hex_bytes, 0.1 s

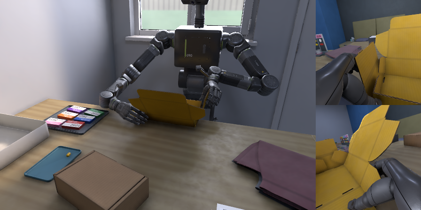R -73 502 1010, 84 54 4, 26 -34 -90, 87, tips 32 -3 124, 21 99 126, 4 100 125, -12 100 122, -28 100 105. L 233 439 1043, -48 75 -47, -24 40 89, 84, tips 15 3 124, 22 -96 125, 4 -96 126, -12 -97 121, -28 -96 107. Base. Camera 1321, 0 40 92, 100 0 0

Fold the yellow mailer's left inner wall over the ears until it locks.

80C8028188627F579A00F800800800800800800800800800800800800800800800800800800800800800241800800800800800800800800800800800800800800800800800800
